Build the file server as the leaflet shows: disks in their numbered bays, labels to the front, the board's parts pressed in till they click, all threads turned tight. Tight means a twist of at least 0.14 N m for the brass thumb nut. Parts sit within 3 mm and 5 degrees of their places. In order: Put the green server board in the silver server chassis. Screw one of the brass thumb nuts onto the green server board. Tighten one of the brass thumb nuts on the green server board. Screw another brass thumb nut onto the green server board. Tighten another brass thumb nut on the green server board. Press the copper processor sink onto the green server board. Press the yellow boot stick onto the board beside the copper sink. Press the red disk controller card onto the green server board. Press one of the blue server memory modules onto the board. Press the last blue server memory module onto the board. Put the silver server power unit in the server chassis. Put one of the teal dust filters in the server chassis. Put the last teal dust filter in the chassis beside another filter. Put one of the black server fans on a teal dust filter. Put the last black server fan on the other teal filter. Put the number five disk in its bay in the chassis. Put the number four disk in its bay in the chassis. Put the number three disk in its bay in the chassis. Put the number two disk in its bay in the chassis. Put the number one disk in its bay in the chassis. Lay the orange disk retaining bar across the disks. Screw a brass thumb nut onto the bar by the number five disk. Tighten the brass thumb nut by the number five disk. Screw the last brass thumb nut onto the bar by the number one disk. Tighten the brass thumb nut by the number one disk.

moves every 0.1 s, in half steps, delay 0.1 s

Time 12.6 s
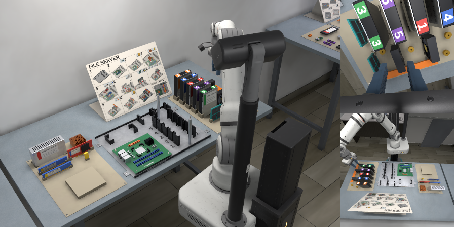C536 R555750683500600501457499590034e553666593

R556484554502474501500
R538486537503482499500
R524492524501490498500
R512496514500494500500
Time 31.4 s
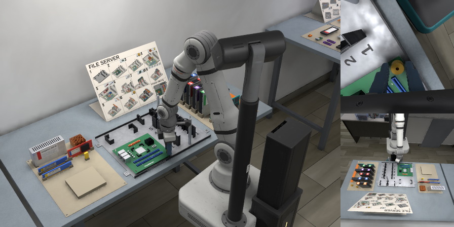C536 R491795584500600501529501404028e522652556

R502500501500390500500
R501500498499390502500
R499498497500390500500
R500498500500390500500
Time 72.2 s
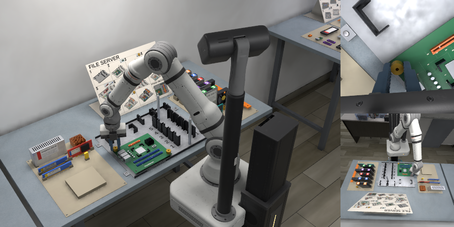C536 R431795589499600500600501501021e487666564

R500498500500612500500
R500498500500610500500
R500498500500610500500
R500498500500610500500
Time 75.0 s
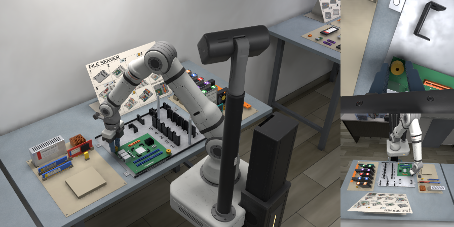C536 R431795589499600501536500593028e487666564

R500500500500398500500
R500498500500406500500
R500498500500442500500
R500500500500478500500
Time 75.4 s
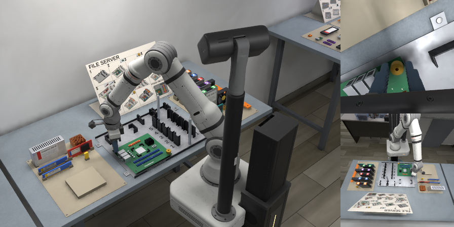C536 R431795589499600500464499593028e487666564

hold
hold
hold
hold
R500498500500536500472
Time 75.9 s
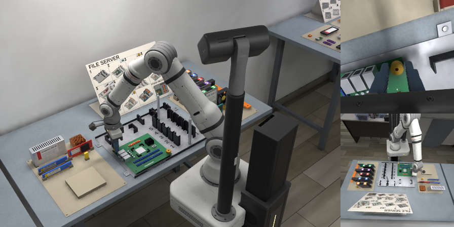C536 R431795590499600500455499589028e487666564

R500498500500572500500
R500500500500586500500
R500500500500586500500
R500500500500586500500
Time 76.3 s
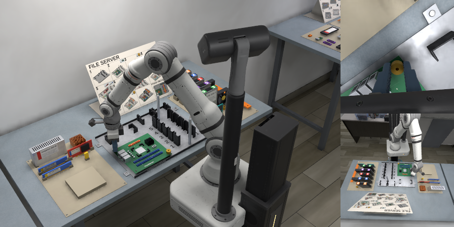C536 R431795589499600500496500600020e487666564

R500500500500586500500
R500500500500586500500
R500500500500584500500
R500500500500578500500
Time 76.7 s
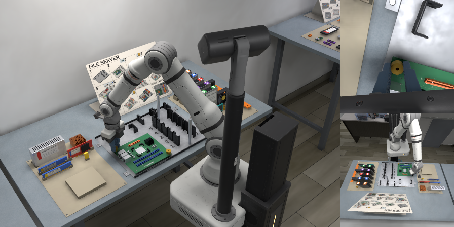C536 R431795589499600500556500583020e487666564

R500500500500570500500
R500500500500566500500
R500500500500566500500
R500500500500566500500
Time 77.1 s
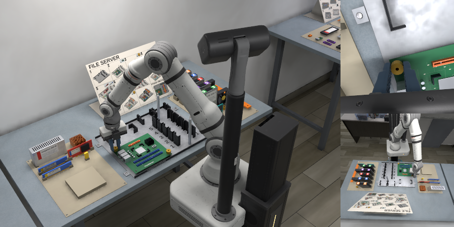C536 R431795589499600500591500542020e487666564

R500500500500566500500
R500500500500566500500
R500500500500566500500
R500500500500566500500
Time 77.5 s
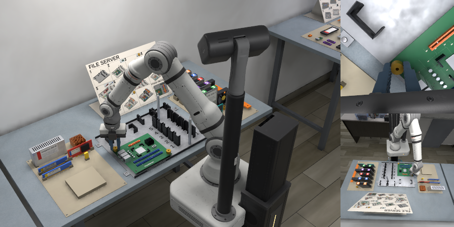C536 R431795589499600500600501494020e487666564

R500500500500566500500
R500500500500566500500
R500500500500566500500
R500500500500566500500
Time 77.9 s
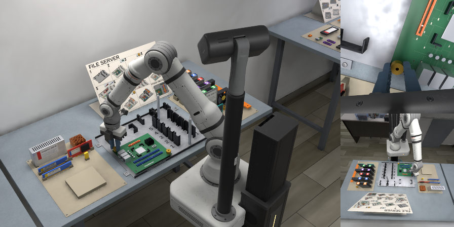C536 R431795589499600501585501447020e487666564

R500500500500566500500
R500500500500566500500
R500500500500566500500
R500500500500568500500
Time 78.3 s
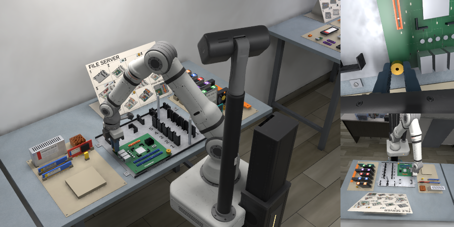C536 R431795589499600500550501414020e487666564

R500500500500498500500
hold
hold
hold
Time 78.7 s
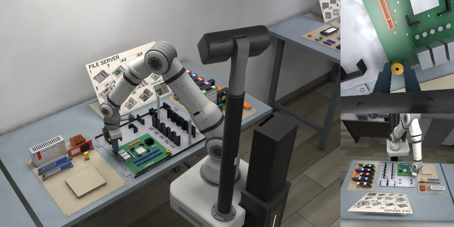C536 R431795589499600501540501409019e487666564

hold
R500500500500508500500
R500500500500516500500
R500500500500514500500
hold
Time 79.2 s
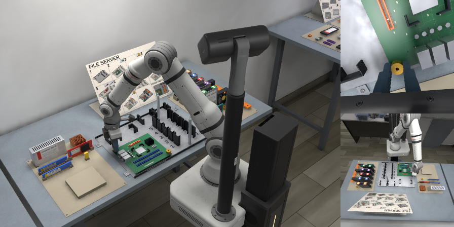C536 R431795589499600500536501407019e487666564

hold
R500500500500502500510
R500500500500502500509
hold
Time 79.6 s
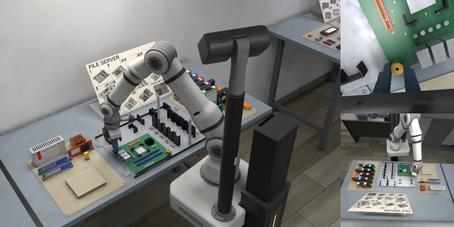C536 R431795589499600500534501406023e487666564

hold
R500496500
R500478500
R495460503
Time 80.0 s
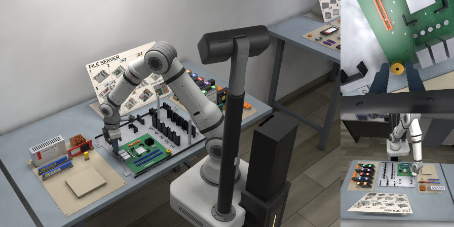C536 R431795589499600500534501406028e487666564

R468454509500494500500
R436458515500488500500
R414472521500482500500
R404480524500480500540
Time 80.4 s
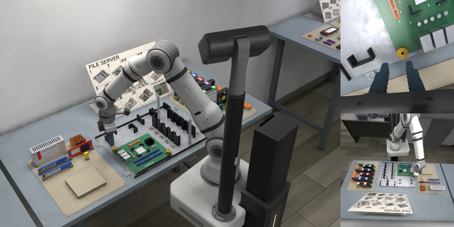C536 R424786591499600500538501407028e488665563

R401486527500480500540
R401490527500480500540
R404492526500480500534
R410494524499482502500
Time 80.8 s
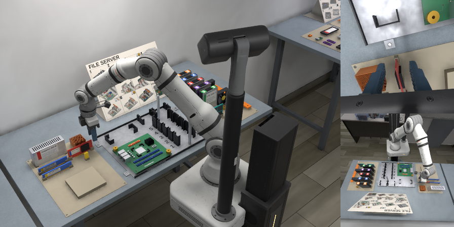C536 R403783597500600500551500414045e477675566

R427496519499486502500
R445496514501488503500
R466496508
R482498505500496500500
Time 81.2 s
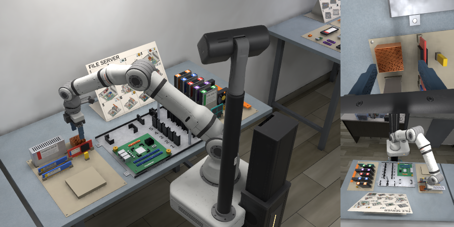C536 R387782601500600500561500420070e467687569

R493500502500498500500
R497500501
hold
hold
